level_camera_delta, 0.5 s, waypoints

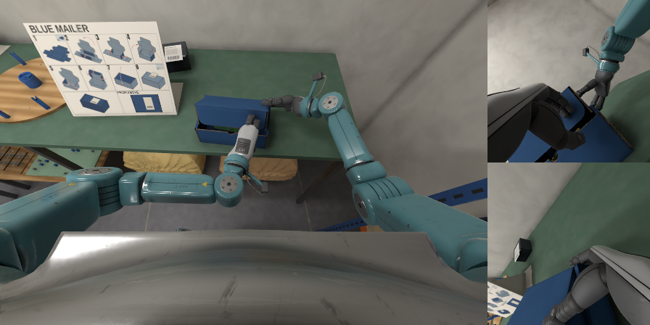R 74 465 474, -100 8 5, 9 68 73, 96, tips 15 -12 123, 21 106 124, 5 108 125. L 29 460 338, 17 67 72, -15 74 -66, 42, tips 15 -17 125, 21 -75 125, 5 -73 125. Base. Head 0 63. Camera 1366, 0 89 45, 100 0 0

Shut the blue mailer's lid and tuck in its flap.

R499506494513497494500t500500500i500500500m498496500 L497517495494510501502t500500500i500498500m500496501 B500500500 E500500
